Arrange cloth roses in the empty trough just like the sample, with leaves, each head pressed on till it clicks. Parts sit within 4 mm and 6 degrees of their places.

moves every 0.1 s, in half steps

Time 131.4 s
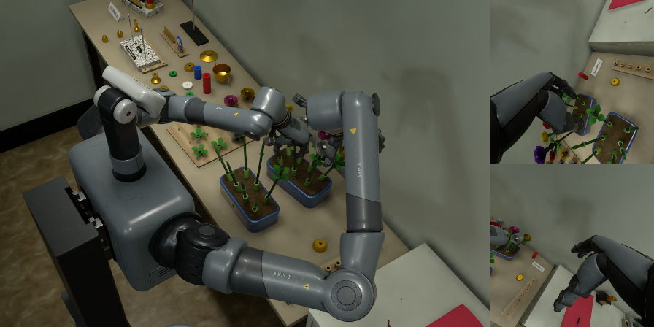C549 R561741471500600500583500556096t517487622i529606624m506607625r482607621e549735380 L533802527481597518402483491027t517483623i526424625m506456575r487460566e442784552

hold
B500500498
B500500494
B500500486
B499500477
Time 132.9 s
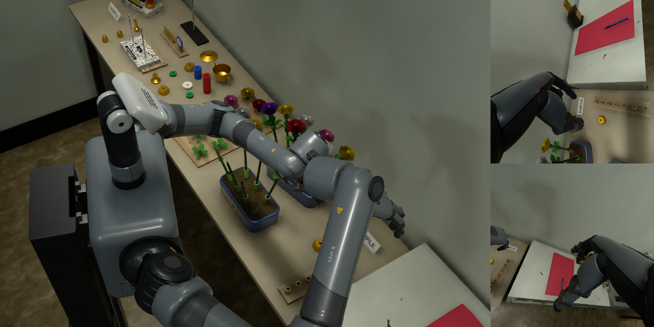C549 R562741417500600500598500518096t517487622i529606623m506607625r482607621e515735338 L559802479490597524406483530027t517483623i526424625m506456575r487460566e485784538

R498500498 L498498498 B497500420
L498498498500502500500 B498500417
B498500415
B497500414
R498500500 B497500414
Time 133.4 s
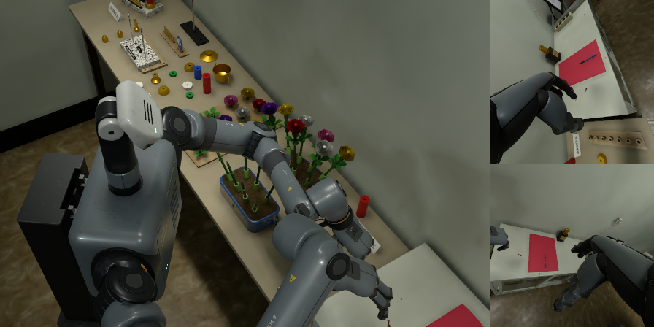C549 R548741377500600500599500488096t517487622i529606624m506607625r482607621e479735316 L564802437498597526421483558027t517483623i526424625m506456575r487460566e512784516

B497500415
B497500416
B497500418
B497500420
B498500422
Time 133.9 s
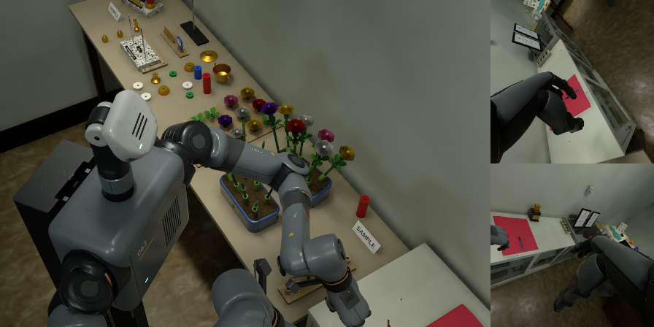C549 R525741347500600500592500460096t517487622i529606623m506607625r482607621e438735307 L557802400505597525440483578027t517483623i526424625m506456575r487460566e530784488

B498500426
B498500430
L500500502 B497500435
B498500440
B498500446
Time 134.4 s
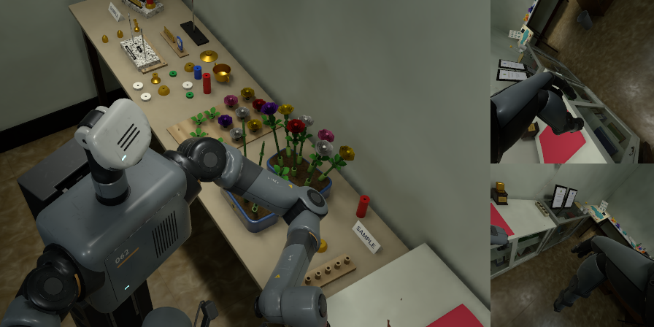C549 R496741325500600500578500438096t517487622i529606623m506607625r482607621e403735310 L542802367511597523462482591027t517483623i526424625m506456575r487460566e539784460

R502500502 B498500452
L502500502 B498500458
B499500465
R502498502 L500500502500498500500 B499500472
B499500479
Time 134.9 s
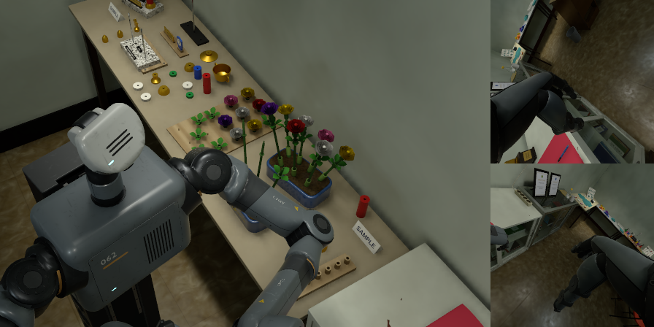C549 R476741315500600500566500425096t517487622i529606623m506607625r482607621e384735315 L527802350515597521478483596027t517483623i526424625m506456575r487460566e540784444

L502500502 B500500486
R502500504 B500500494
B497500499
L502500502 B489500501
B480500501
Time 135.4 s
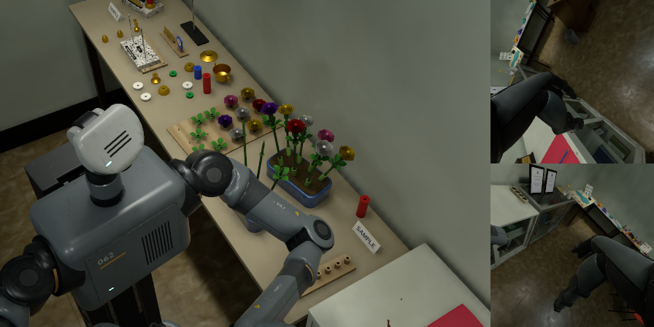C549 R472741315500600500564500423096t517487622i529606623m506607625r482607621e380735318 L525802348515597521480482596027t517483623i526424625m506456575r487460566e539784442

B470500501
R491494509 B461500500
B453500500
B446500501
B440500501
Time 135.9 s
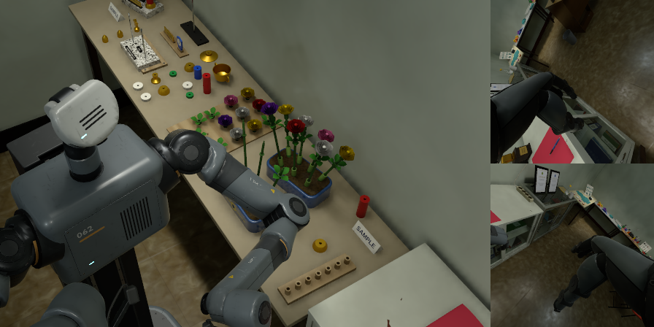C549 R458741332500600500565500424096t517487622i529606623m506607625r482607621e366735334 L510802366516597521480482596027t517483623i526424625m506456575r487460566e525784460

B436500501
B434500501
B432500502
B431500502
B432500502
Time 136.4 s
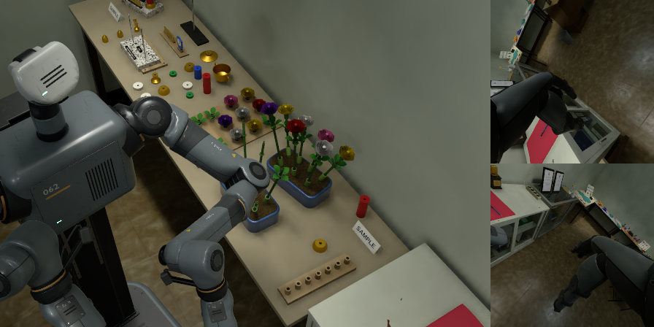C549 R435741360500600500565500424096t517487622i529606623m506607625r482607621e343735361 L487802394516597521479483596027t517483623i526424625m506456575r487460566e501784488

B435500502
B439500502
B444500502
B450500501
B458500501
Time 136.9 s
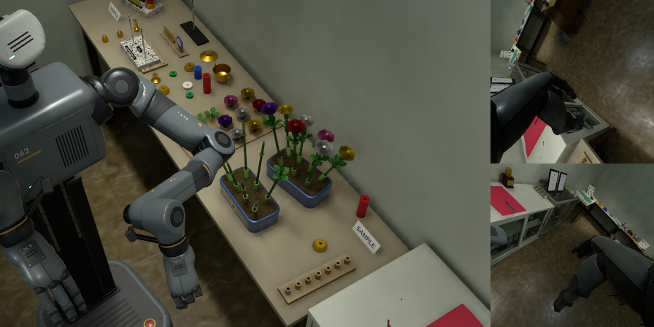C549 R414740385500600500565500424096t517487622i529606623m506607625r482607621e323735385 L466801419516597521479483596027t517483623i526424625m506456575r487460566e480784512

B467500501
B476500501
B485500500
B494500501
B499500507
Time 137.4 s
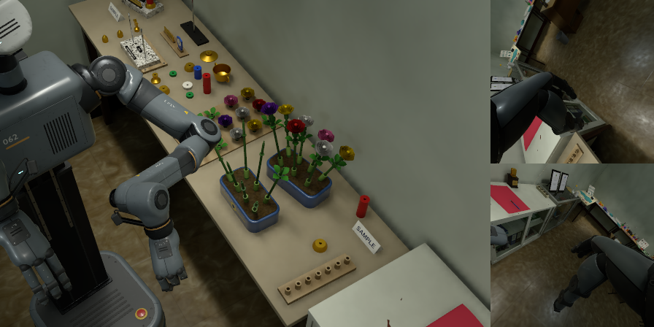C549 R406740394500600500566500425096t517487622i529606623m506607625r482607621e315735394 L458801428516597521479483596027t517483623i526424625m506456575r487460566e472784521

B501500519
B500500534
L503500506 B500500547
R503498508 B500500557
B500500564
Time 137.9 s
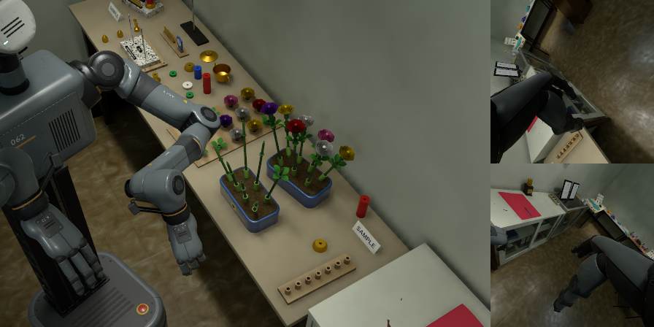C549 R423741401500600500575500434096t517487622i529606623m506607625r482607621e332735389 L470802442513597523466482592027t517483623i526424625m506456575r487460566e471784537

R504500502 L502500502 B500500570
R502500500 B500500575
B500500577
B500500577
B500500574
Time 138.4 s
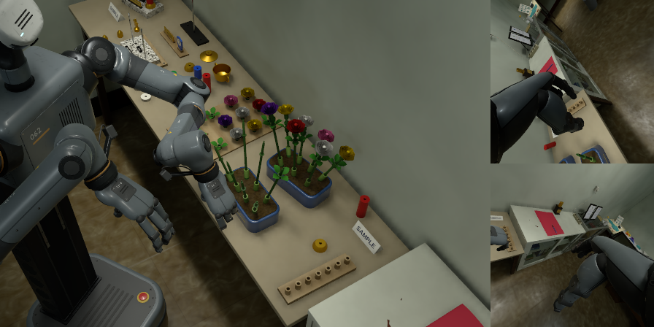C549 R453741423500600500590500457096t517487622i529606623m506607625r482607621e368735387 L486802475506597525442482580027t517483623i526424625m506456575r487460566e461784567

B500500569
B500500562
B500500552
R498500496 B500500542
B500500529
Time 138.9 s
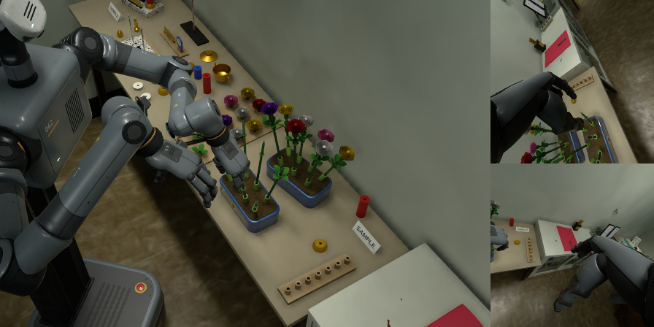C549 R471741446500600500597500478096t517487622i529606623m506607625r482607621e396735392 L492802505500597526426483565027t517483623i526424625m506456575r487460566e448784588

L498498496 B500500517
R498500496 L499500494
R497500494
hold
hold
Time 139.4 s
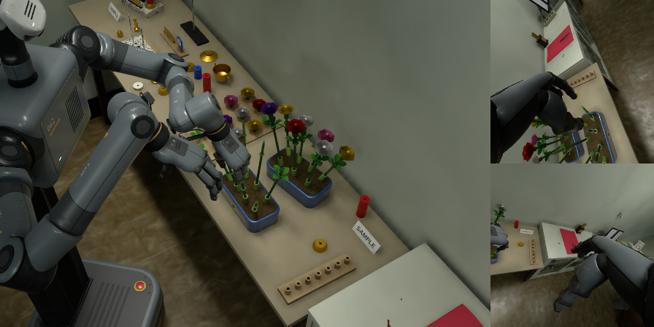C549 R472741449500600500598500481096t517487622i529606623m506607625r482607621e400735393 L493802508499597526424483563027t517483623i526424625m506456575r487460566e446784591

hold
hold
R500502502 L500502500
R500512500e500512500 L500512500e500512500
R500526498e500528500 L500526500e500528500
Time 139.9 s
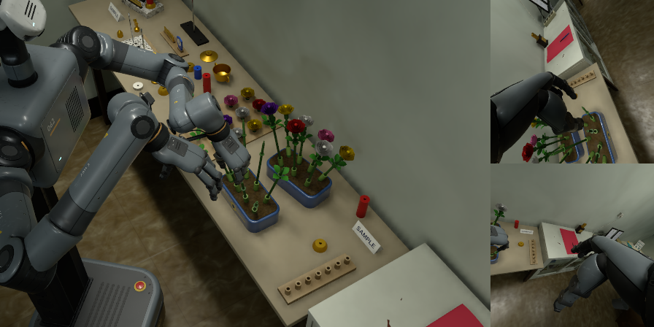C549 R472742449500600500598500480096t517487622i529606623m506607625r482607621e399736393 L493803508499597526424483563027t517483623i526424625m506456575r487460566e446785590

R500540498e500540500 L500540500e500540500
R500550500e496546498 L500550500e498544500
R500550502e496544498 L500552500e498544502
R500546500e498544500 L500546500e498544500
R500540500e500542500 L500540500e500542500
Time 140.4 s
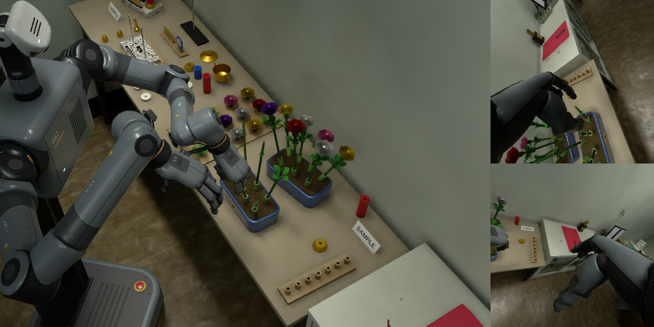C549 R472754449500600500598500480096t517487622i529606623m506607625r482607621e399748393 L493816508499597526424483563027t517483623i526424625m506456575r487460566e445796591

R500540500e500542500 L500540500e500542500
R500542500e500542500 L500540500e500542500
R500540500e500542500 L500540500e500542500
R500536500e502540502 L500538500e502540500
R498528500e504536504 L498528500e504536500
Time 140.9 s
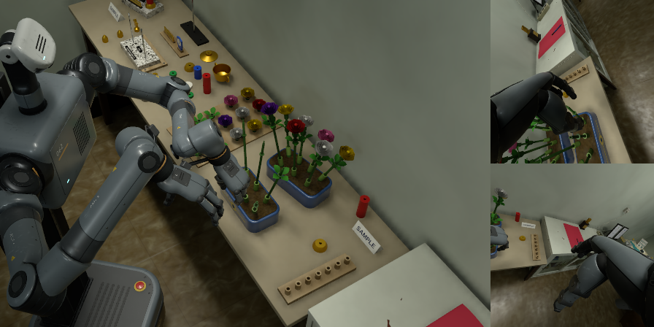C549 R473764449500600500598500480096t517487622i529606623m506607625r482607621e399759393 L493826508499597526424483563027t517483623i526424625m506456575r487460566e445807591

R498514500e504522502 L498512500e504522498
L500502500
hold
hold
R500502500
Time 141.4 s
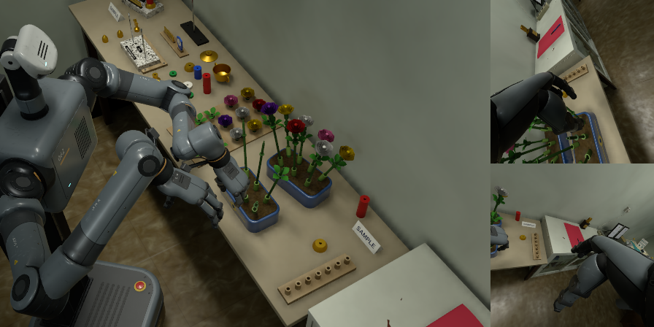C549 R472767449500600500598500480096t517487622i529606623m506607625r482607621e399762393 L493828508499597526424483563027t517483623i526424625m506456575r487460566e446810590

L500500502t499502500i500498500
L502494522t499504500i500496500
L506484550t500504500
L507476576
L509470596
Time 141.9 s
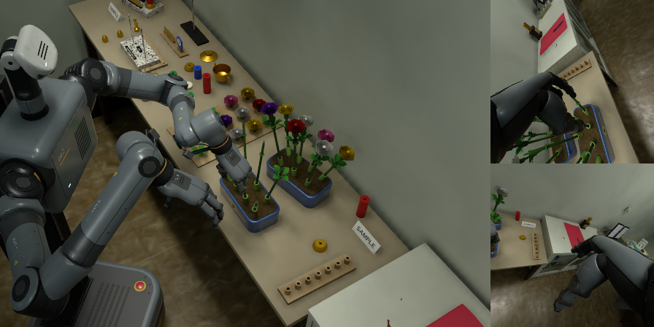C549 R472767449500600500598500480096t517487622i529606623m506607625r482607621e399762393 L494824520500597526424483563032t517487623i527421625m506456575r487460566e443809597

L510468604
L510468606
L510468604500498500500
L508468604500496500500
L506468604498486498500
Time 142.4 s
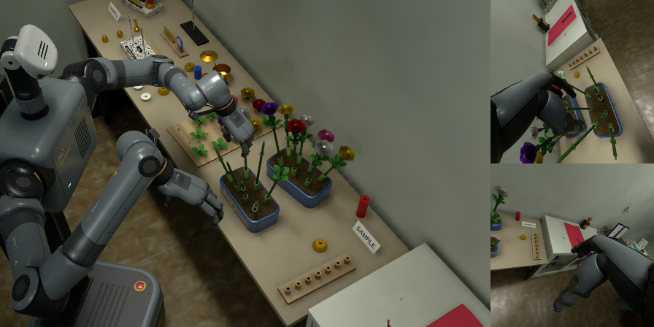C549 R472767449500600500598500481096t517487622i529606623m506607625r482607621e399762393 L497817545500597525423484562033t517487623i527421625m506456575r487460566e432805616

L504470606496474496500
L500472607496468496500
L496474607496468496500
L494480607496468496500
L492488608494466497500
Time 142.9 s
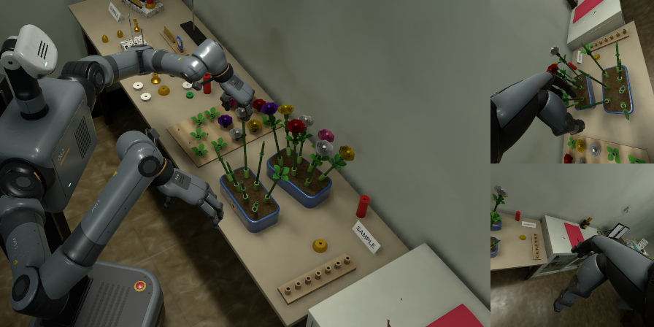C549 R472767449500600500598500480096t517487622i529606623m506607625r482607621e399762393 L497809574497598519409489540033t517487623i527421625m506456575r487460566e416803627

L494504607494466497500
L498520607496468496500
L507536602496468496500
L519550595494466497500
L530560585495466494500
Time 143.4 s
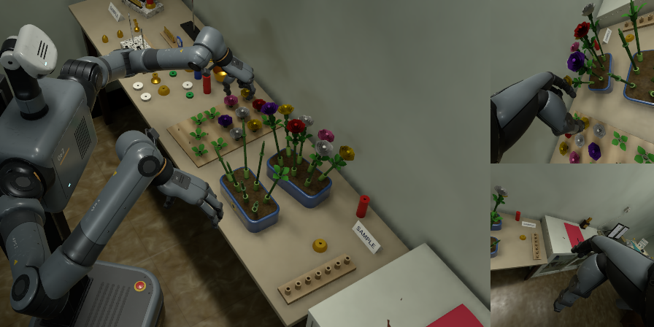C549 R472767449500600500598500480096t517487622i529606623m506607625r482607621e399762393 L498816602496599511401494511033t517487623i527421625m506456575r487460566e402809630

L535566581495468494500
L541570576495468494500
L544572571495468494500
L546572567495468494500
L548574565493468495500
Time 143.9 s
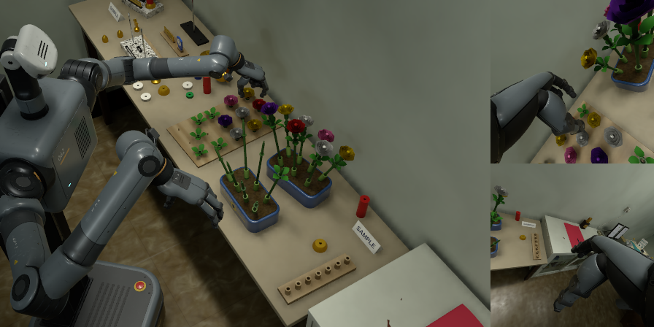C549 R472767449500600500598500480096t517487622i529606623m506607625r482607621e399762393 L510836624498600503402498478033t517487623i527420625m506456575r487460566e401814626

L547576563493470495500
L547578561495472494500
L548580555498482496500
L548582553500492498500
L544586547
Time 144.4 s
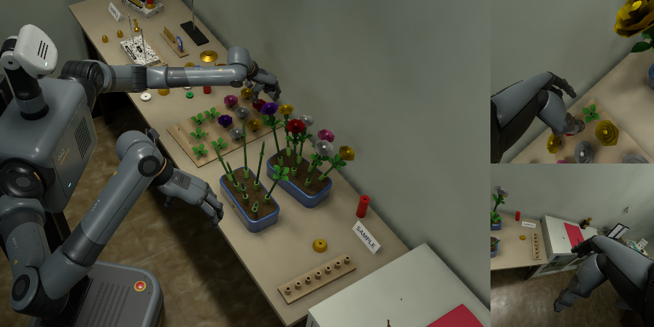C549 R472767449500600500598500480096t517487622i529606623m506607625r482607621e399762393 L523857640499600499408499461033t517487623i527420625m506456575r487460566e410817620

L537590540
L525578523
L513560507
L506534499
hold
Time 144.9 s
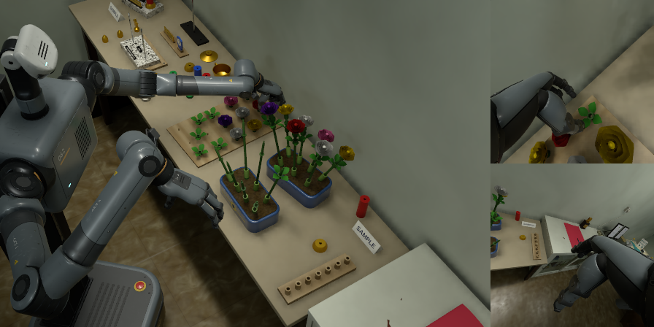C549 R472767449500600500598500480096t517487622i529606623m506607625r482607621e399762393 L528873645500600499408500461033t517487623i527420625m506456575r487460566e418819615

hold
L500500498
L500502498
L495512491
L490524481502502500500
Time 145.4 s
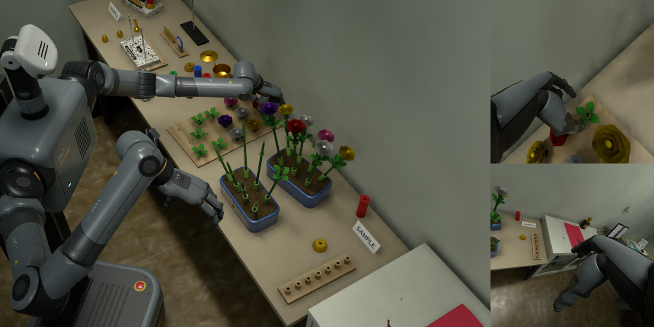C549 R472767449500600500598500480096t517487622i529606623m506607625r482607621e399762393 L527874644500600500408500461033t517487623i527420625m506456575r487460566e417819615

L490534483
L495536491
L498540496
L500536498
L500524498
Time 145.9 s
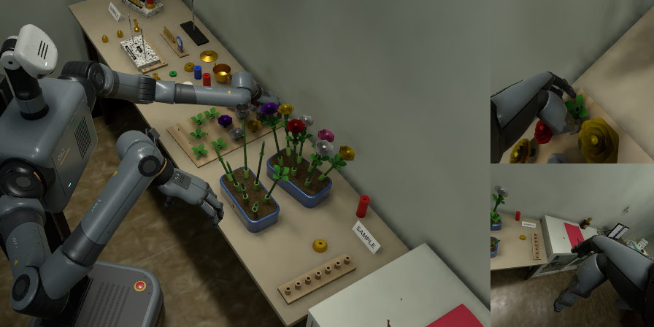C549 R472767449500600500598500481096t517487622i529606623m506607625r482607621e399762393 L526884642500600500407500462032t516486623i527420625m506456575r487460566e417822612

L498514498
hold
hold
hold
hold
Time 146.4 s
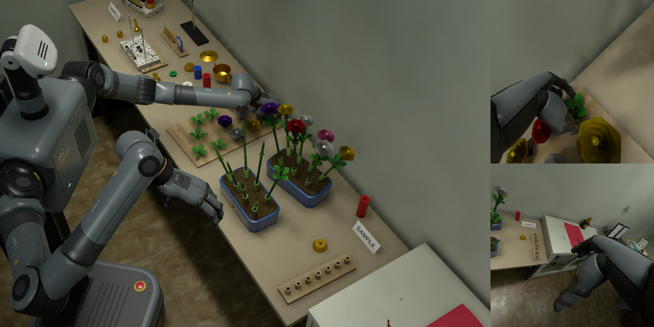C549 R472767449500600500598500480096t517487622i529606623m506607625r482607621e399762393 L526885642500600500407500462033t517487623i527420625m506456575r487460566e417823612

L500498496
L499498494
hold
hold
hold
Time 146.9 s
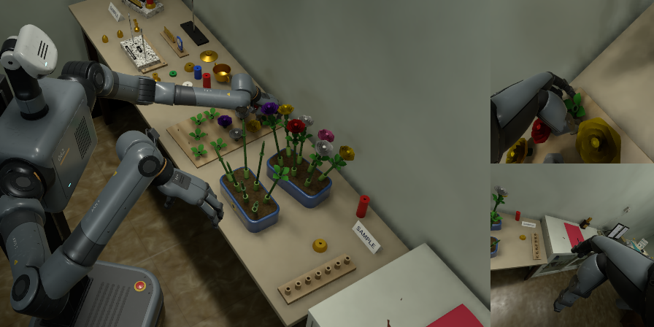C549 R472767449500600500598500480096t517487622i529606623m506607625r482607621e399762393 L526885641500600500407500462033t517487623i527420625m506456575r487460566e416823612

Lt500494500i500505500
hold
Lt500494500
Lt500496500i500504500
Lt500497500i500504500
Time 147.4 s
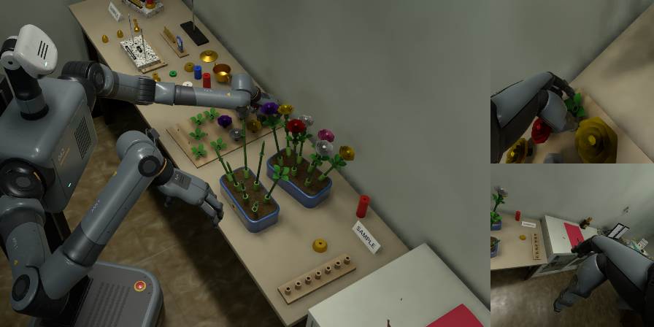C549 R472767449500600500598500480096t517487622i529606623m506607625r482607621e399762393 L526885641500600500407500462024t517481623i526426625m506456575r487460566e416823612

Lt500497500i500504500
Lt500497500i500504500
Lt500497500i500504500
Lt500497500i500504500
Lt500497500i500504500
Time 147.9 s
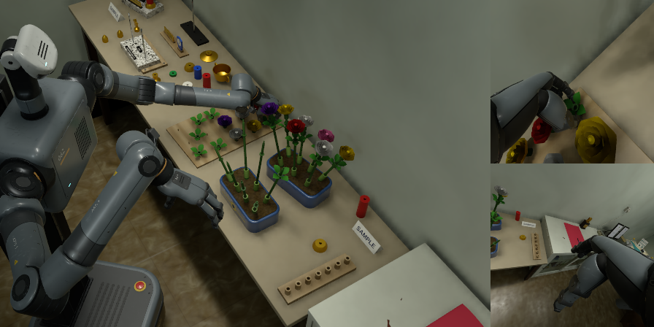C549 R472767449500600500598500480096t517487622i529606623m506607625r482607621e399762393 L526885641500600500407500462017t517477623i525432625m506456575r487460566e416823612

Lt500496500i500504500
Li500504500
Lt499500500i500501500
Lt500497499i500504499m500500499r500500499
Lt501492498i500507497m500500497r500500497
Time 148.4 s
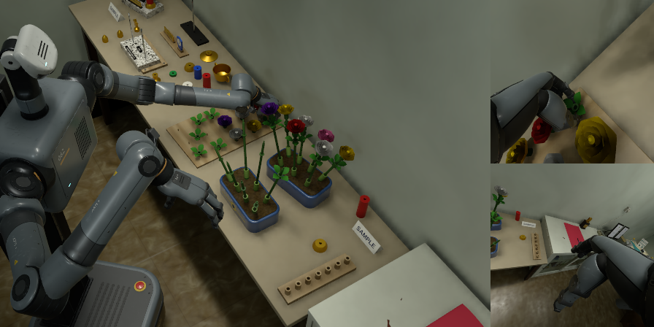C549 R472767449500600500598500480096t517487622i529606623m506607625r482607621e399762393 L526885641500600500407500462013t517475623i525435625m506456575r487460566e416823612

Lt501490498i499509497
Lm500500497r500500497
Lm500500497r500500497
Lm500500497
Lm500500497r500500497
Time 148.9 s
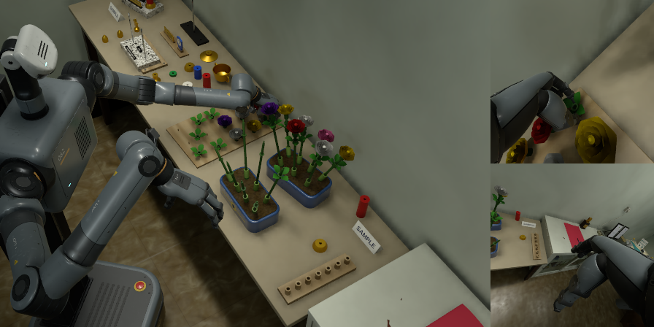C549 R472767449500600500598500480096t517487622i529606623m506607625r482607621e399762393 L526885641500600500407500462010t516472623i525437624m506456570r487460562e416823612

hold
L498486498t502492498i499508498m500500497r500500497
L500466498500504500500
L500438496498510500500
L501414488498518500500m500500497r500499499
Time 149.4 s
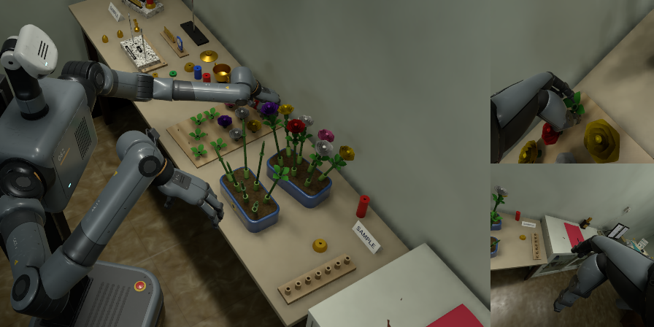C549 R472767449500600500598500480096t517487622i529606623m506607625r482607621e399762393 L526875640500600500406500467009t517472623i525437624m506456566r487460558e415821614

L500398478498524502500
L501392472496526502500
L500394468496526502500m500499499r500499499e496462533
R500500500 L500394466496526500500
L498394462496526500500
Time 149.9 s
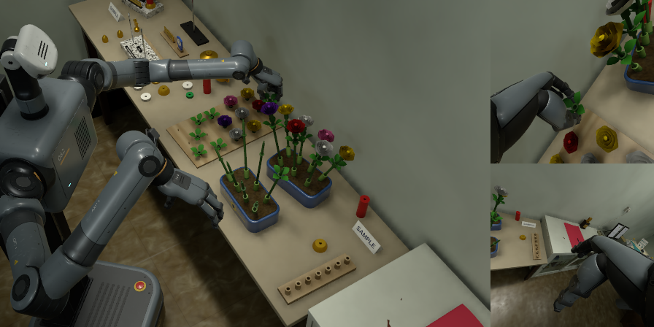C549 R472767449500600500598500480096t517487622i529606623m506607625r482607621e399762393 L525850633499600498401499488010t517472623i525437624m506455563r487458557e413813623

L497394458496526502500
L497396454498528502500
L496398450498528502500
L494402446496526502500
L494406442496526500500
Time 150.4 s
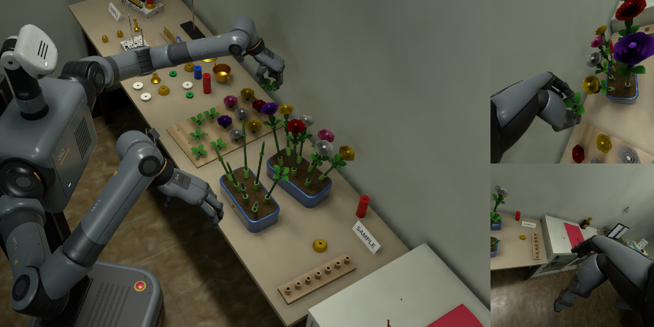C549 R472767449500600500598500480096t517487622i529606623m506607625r482607621e399762393 L524820618497600497401498515010t517472623i525437624m506455563r487458557e417804626

L493410436496526500500
L492414428496526502500
L491422421496526502500
L492432412496526502500
L495442406496526500500
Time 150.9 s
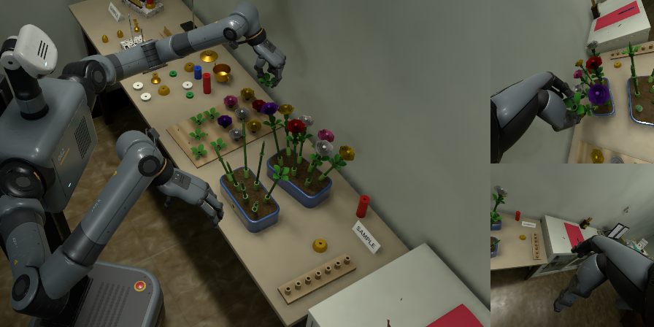C549 R472767449500600500598500480096t517487622i529606623m506607625r482607621e399762393 L521799597495600496408497539008t517471622i525438624m506455563r487458557e425797625

L499452401496526500500
L500466395496526502500
L500476393498526502500
L502490391498526500500
L502506391496526500500
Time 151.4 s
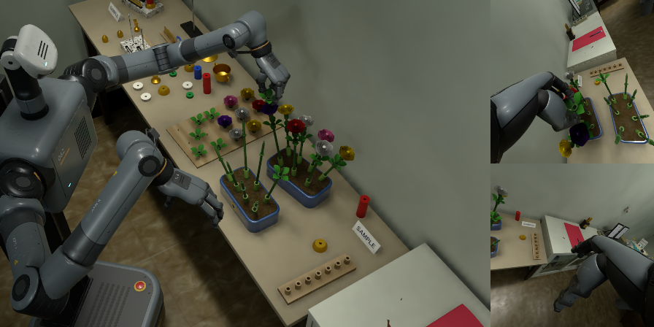C549 R472767449500600500598500480096t517487622i529606623m506607625r482607621e399762393 L521792569493600496420497560008t517471622i525438624m506455563r487458557e437794617

L501526403496526500500
L499546424496524500500
L498558450496518500500
L495558476498512500500
L495542492
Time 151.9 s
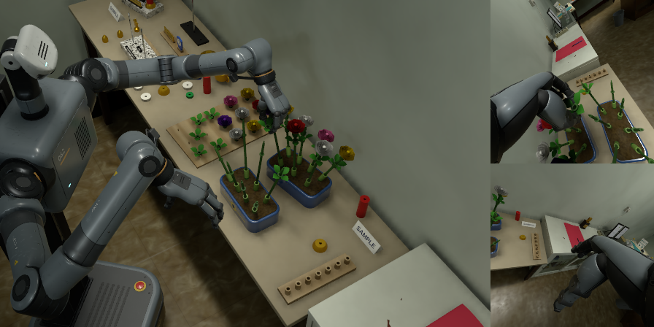C549 R472767449500600500598500480096t517487622i529606623m506607625r482607621e399762393 L520805553492600495432498573008t517471622i525438624m506455563r487458557e440800611

L496520500500502500500
hold
hold
hold
L498518500494502497500
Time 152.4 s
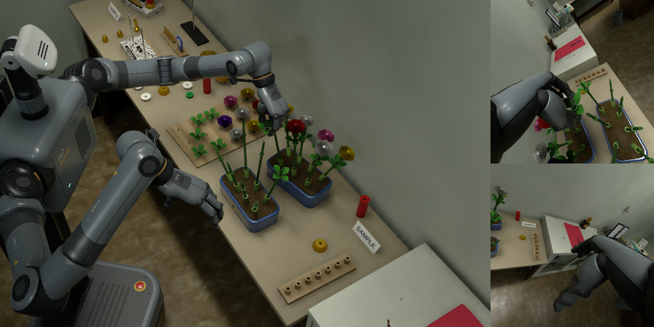C549 R472767449500600500598500480096t517487622i529606623m506607625r482607621e399762393 L520806553492600495432498574008t517471622i525438624m506455563r487458557e439801611

L494534499489502493500
L492540499491502493500
L494534499495502494500
L496520498
hold
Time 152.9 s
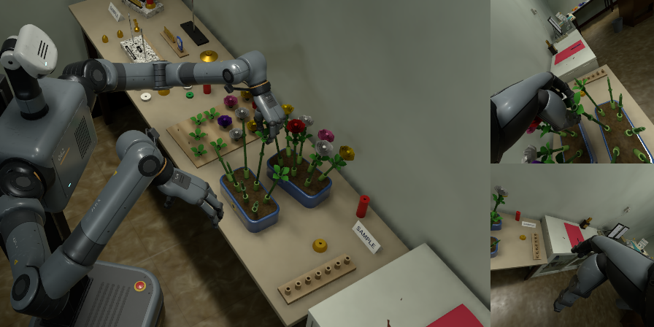C549 R472767449500600500598500480096t517487622i529606623m506607625r482607621e399762393 L518815553496599489434506575008t517471622i525438624m506455563r487458557e433807612

L500500500
hold
hold
L498504500
L498510500
L498512498
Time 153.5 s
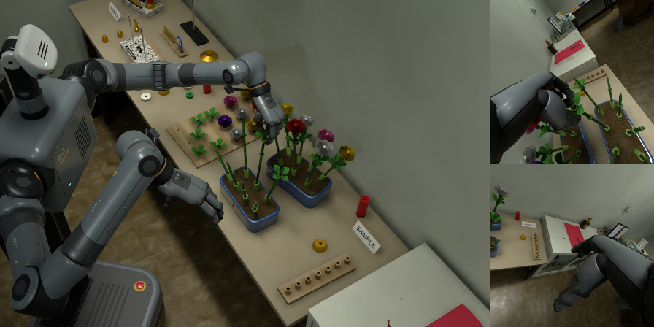C549 R472767449500600500598500480096t517487622i529606623m506607625r482607621e399762393 L518815553496599489434506575008t517471622i525438624m506455563r487458557e433808613

L500510498
L500510500
L498510500
L498510498
L498510498
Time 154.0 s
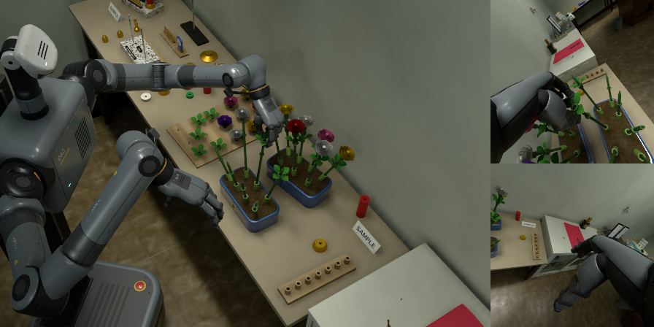C549 R472767449500600500598500480096t517487622i529606623m506607625r482607621e399762393 L518818553496599489434506575008t517471622i525438624m506455563r487458557e432809613

L498512500
L498512500
L498512498
L498510498
L498510500
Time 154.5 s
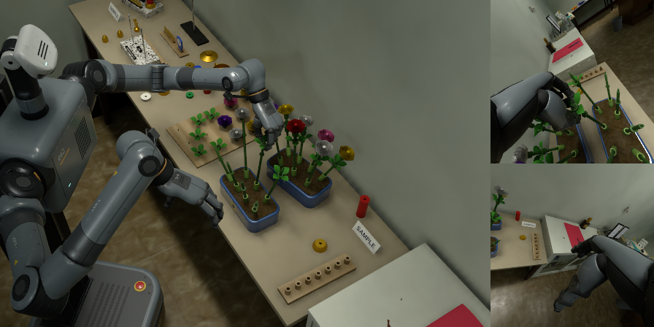C549 R472767449500600500598500480096t517487622i529606623m506607625r482607621e399762393 L518822552496599489434505575008t517471622i525438624m506455563r487458557e431810613

L498510500
L498510500
L500510500
L500512500
L498512498
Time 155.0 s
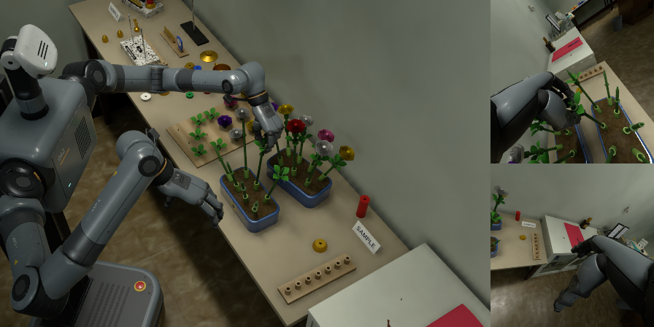C549 R472767449500600500598500480096t517487622i529606623m506607625r482607621e399762393 L517825552496599489434506575008t517471622i525438624m506455563r487458557e430811613

L498510498
L498508500
L500510500
L500510500
L498510500
